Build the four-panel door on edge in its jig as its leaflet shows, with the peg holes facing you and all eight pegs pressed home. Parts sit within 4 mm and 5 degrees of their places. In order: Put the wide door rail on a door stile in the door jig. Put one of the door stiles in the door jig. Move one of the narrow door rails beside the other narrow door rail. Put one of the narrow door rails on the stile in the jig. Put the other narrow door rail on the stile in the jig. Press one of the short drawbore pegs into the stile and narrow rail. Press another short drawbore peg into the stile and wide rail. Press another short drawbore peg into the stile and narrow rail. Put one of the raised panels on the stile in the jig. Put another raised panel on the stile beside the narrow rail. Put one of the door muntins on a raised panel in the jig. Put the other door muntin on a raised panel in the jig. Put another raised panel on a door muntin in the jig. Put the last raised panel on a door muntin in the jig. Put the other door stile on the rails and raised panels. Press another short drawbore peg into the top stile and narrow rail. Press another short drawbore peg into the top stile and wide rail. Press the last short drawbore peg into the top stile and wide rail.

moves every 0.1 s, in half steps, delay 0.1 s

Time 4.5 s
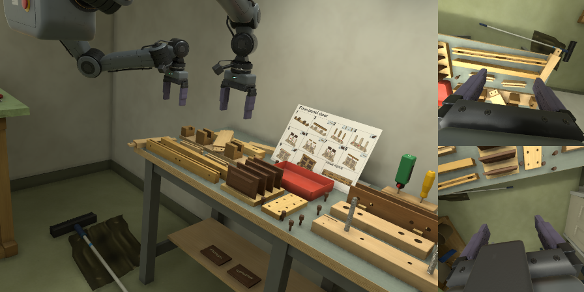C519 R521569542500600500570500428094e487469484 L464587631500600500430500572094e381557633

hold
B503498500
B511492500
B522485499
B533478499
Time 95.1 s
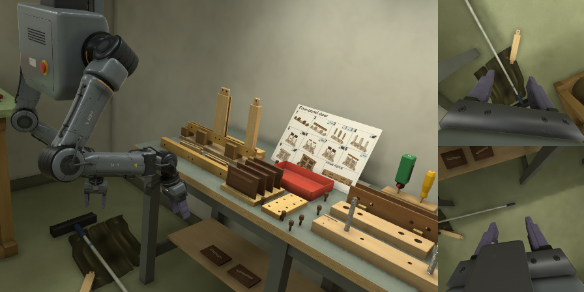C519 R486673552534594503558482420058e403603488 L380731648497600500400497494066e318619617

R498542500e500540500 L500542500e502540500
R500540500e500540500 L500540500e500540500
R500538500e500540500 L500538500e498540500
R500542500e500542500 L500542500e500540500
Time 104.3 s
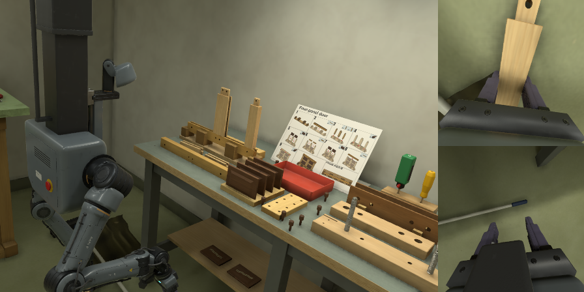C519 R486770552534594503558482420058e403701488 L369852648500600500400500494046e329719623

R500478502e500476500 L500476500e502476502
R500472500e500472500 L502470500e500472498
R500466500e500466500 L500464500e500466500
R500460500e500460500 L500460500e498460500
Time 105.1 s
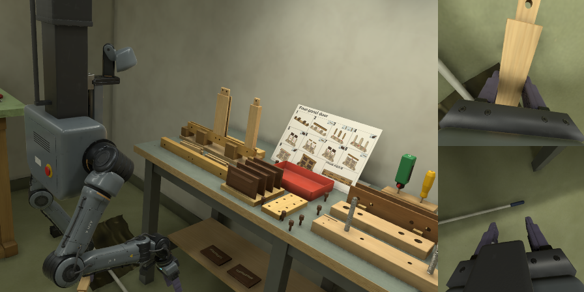C519 R486753552534594503558482420058e403686489 L369835648500600500400500494046e327703623

R500458500e500458498 L500456502e498458500
R500458500e500458498 L500458500e500458500
R500460500e500458500 L500460500e502460500
R500460500e500460500 L500458500e500460500
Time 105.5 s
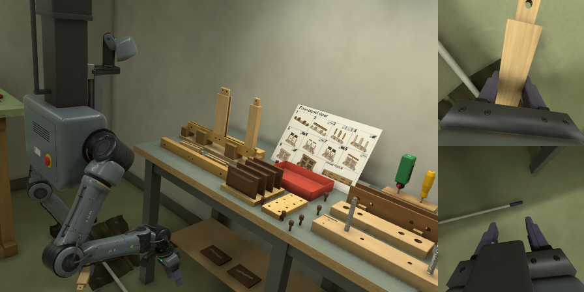C519 R486743552534594503558482420058e403676488 L369825648500600500400500494046e327694623

R500458500e500460500 L500456500e498460500
R500460500e500460500 L500460500e502460500
R500460500e500460500 L500460500e502460500
R500460500e500460500 L502460500e502460500
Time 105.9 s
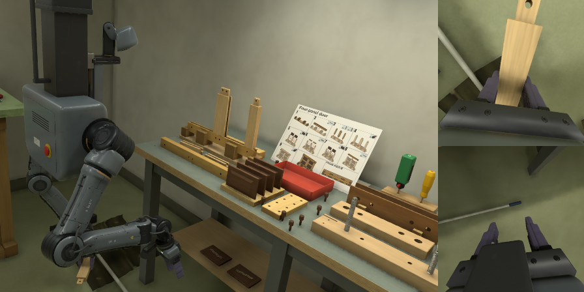C519 R486734552534594503558482420058e403667488 L369816648500600500400500494046e327685622

R500462500e500460500 L500460500e502460502
R500460500e500458500 L500458500e498460500
R500460500e500460500 L500458502e498460500
R500460500e500460500 L500460500e500460500
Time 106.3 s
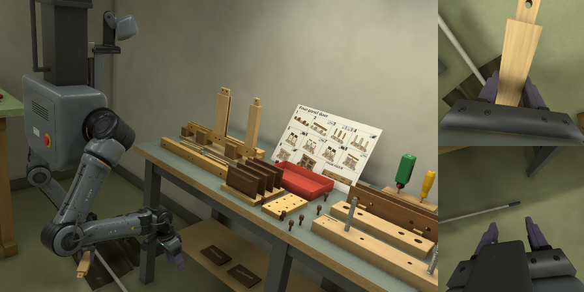C519 R486725552534594503558482420058e403658488 L369807648500600500400500494046e327676623

R500462500e500460500 L500460500e502460500
R500458500e500458500 L500458500e498460500
R500458500e500460500 L500458500e498460500
R500460500e500460500 L500460500e502460500
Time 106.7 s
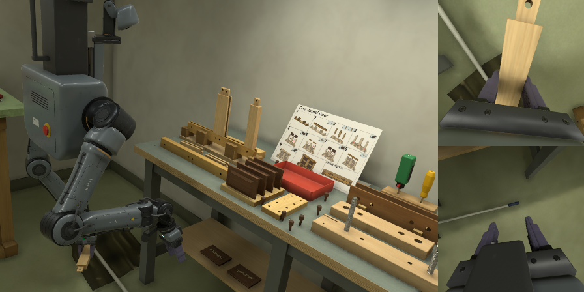C519 R486716552534594503558482420058e402649488 L369798648500600500400500494046e327667623

R500460500e500460500 L500458500e500460500
R500460500e500458498 L502458502e500460500
R500462500e502460498 L500460500e502460500
R500460500e500460500 L500458500e500460500
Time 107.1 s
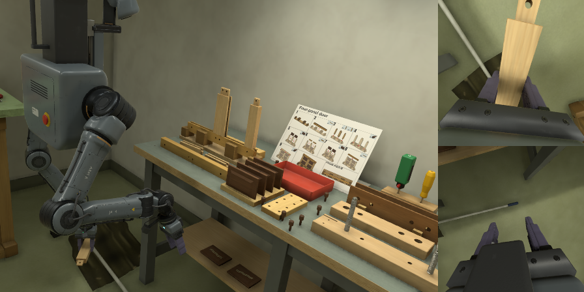C519 R486707552534594503558482420058e403640488 L369789648500600500400500494046e327658623

R500456500e500460502 L500456500e498458500
R500456500e500458500 L500458500e498458500
R500462500e500460500 L500462500e502460500
R500462500e500460500 L500462500e502460500
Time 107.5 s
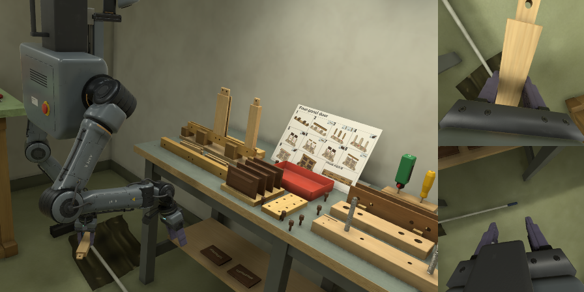C519 R486698552534594503558482420058e403631488 L369780648500600500400500494046e327649623

R500460502e500460500 L500460500e500460500
R500458500e500460500 L500456500e498460500
R500460500e500460500 L500458500e500460500
R500462500e500460500 L500460500e502460500
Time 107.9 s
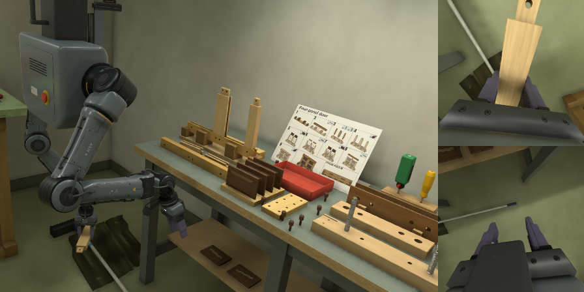C519 R486689552534594503558482420058e403622489 L369771648500600500400500494046e327640623

R500460500e500460500 L500460502e500460500
R500458500e500460500 L500458502e498460500
R500460500e500460500 L500458500e498460500
R500462500e502460500 L500460500e502460500
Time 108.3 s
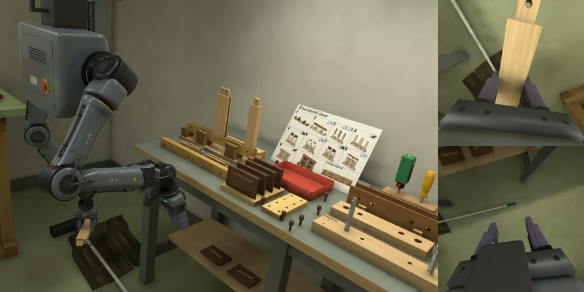C519 R486680552534594503558482420058e402613489 L369762648500600500400500494046e327631623

R500464500e502460498 L500464500e505460503
R500468500e502460498 L500468500e509462504
R500474500e502464500 L500472500e511466505
R500480500e502476500 L500478500e505474503
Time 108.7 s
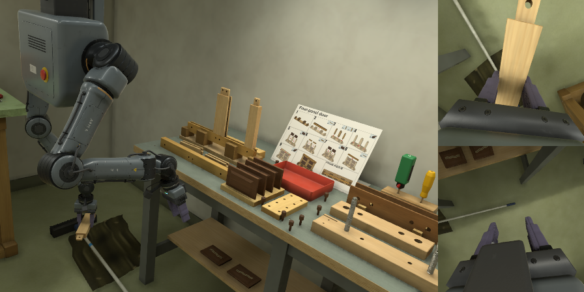C519 R486673552534594503558481420058e403604488 L369755648500600500400500494046e329622623

R500486502e500486500 L500486500e502486500
R500492502e500494500 L500492500e498494500
R500496500
L500498500
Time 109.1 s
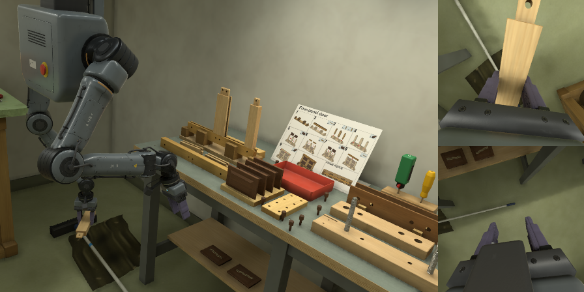C519 R486671552534594503558482420058e403602488 L369753648500600500400500494046e329620624

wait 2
B501498500
B502490500
B505475499
B508461498
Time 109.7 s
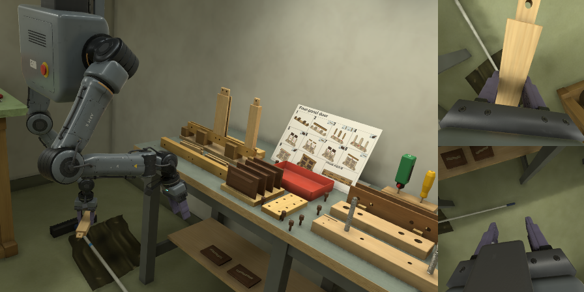C519 R487671551534594503558482420058e407602485 L370753647500600500400500494046e334620621

B510452497
B510451498
B509456498
B506472498
